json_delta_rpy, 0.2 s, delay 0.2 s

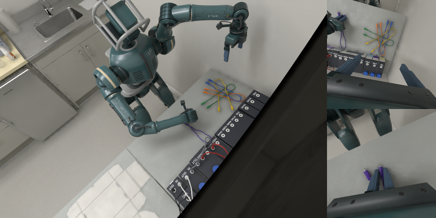R 359 5 16, -58 12 -80, 20 98 0, 13. L 478 323 372, 0 0 -100, 0 100 0, 110. Base. Camera 842 -365 1039, -50 27 -82, 69 70 -19

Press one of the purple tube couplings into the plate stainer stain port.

{"right": {"position": {"x": 1.4, "y": 1.0, "z": 12.9}, "grip": 0.00}}
